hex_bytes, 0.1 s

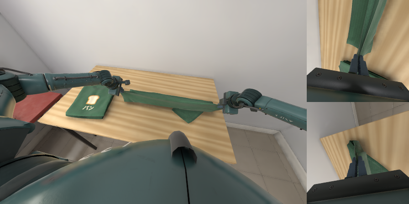R 400 483 377, 10 86 49, -17 50 -85, 5. L -215 486 510, 8 87 49, -17 50 -85, 4. Base. Head 12 50. Camera 623, 0 77 64, 100 0 0

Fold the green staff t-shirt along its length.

7FC87181D800800800F2880687281A800800800FFF800800800800800
